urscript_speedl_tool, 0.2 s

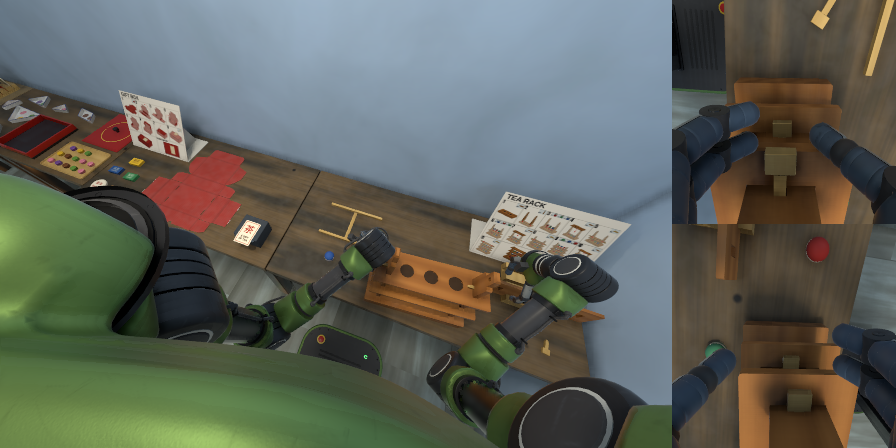R 540 680 190, 11 99 -9, -13 -8 -99, 66, tips 0 -42 145, 12 40 146, -12 41 146. L 117 717 290, 0 100 -1, 35 1 94, 34, tips 0 26 145, 12 -25 147, -12 -25 147. Base. Camera 1720, 0 86 51, 100 0 0

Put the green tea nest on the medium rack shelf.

speedl(in_tool([0.000, 0.000, 0.000, 0.00, 0.00, 0.00]), a=5) # right
rq_move(121) # right
set_thumb([0.000, 0.000, 0.000]) # right
set_index([0.000, 0.000, 0.000]) # right
set_middle([0.000, 0.000, 0.000]) # right
speedl(in_tool([0.012, 0.054, 0.002, -0.03, 0.00, -0.19]), a=5) # left
rq_move(187) # left
set_thumb([0.000, 0.000, 0.000]) # left
set_index([0.000, 0.000, 0.000]) # left
set_middle([0.000, 0.000, 0.000]) # left
set_base([0.000, 0.000, 0.00])
